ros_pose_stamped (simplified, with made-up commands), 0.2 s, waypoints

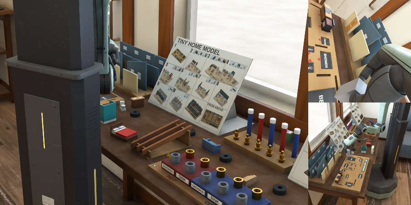R 485 240 103, 12 -17 -98, 91 40 4, 12, tips 19 35 148, 20 80 150, 8 54 76, -14 52 67. Base. Camera -1121 -893 721, 81 46 -36, 50 -87 2
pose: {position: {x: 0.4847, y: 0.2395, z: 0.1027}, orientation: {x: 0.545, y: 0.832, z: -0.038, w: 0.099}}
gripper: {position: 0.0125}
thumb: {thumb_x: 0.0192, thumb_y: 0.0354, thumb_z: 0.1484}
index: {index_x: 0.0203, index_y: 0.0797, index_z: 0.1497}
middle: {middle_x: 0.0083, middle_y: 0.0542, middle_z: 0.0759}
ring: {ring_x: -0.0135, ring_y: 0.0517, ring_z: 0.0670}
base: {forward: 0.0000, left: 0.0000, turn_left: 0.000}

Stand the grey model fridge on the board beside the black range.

pose: {position: {x: 0.5079, y: 0.2992, z: 0.1027}, orientation: {x: 0.657, y: 0.746, z: -0.050, w: 0.094}}
gripper: {position: 0.0000}
thumb: {thumb_x: 0.0206, thumb_y: 0.0441, thumb_z: 0.1463}
index: {index_x: 0.0214, index_y: 0.0718, index_z: 0.1480}
middle: {middle_x: 0.0083, middle_y: 0.0543, middle_z: 0.0760}
ring: {ring_x: -0.0136, ring_y: 0.0518, ring_z: 0.0669}
